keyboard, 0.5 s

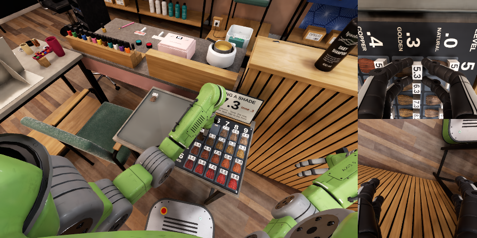R 552 625 157, 0 100 0, -98 0 18, 126, tips 18 -74 147, 18 74 147, -18 74 147, -18 -74 147. L 118 659 370, 0 100 0, 43 0 90, 13, tips 19 14 147, 18 -15 147, -18 -15 146, -18 15 146. Base. Head 10 56. Camera 700, 0 83 55, 100 0 0

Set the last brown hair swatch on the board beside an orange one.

L> f12 e1 x13
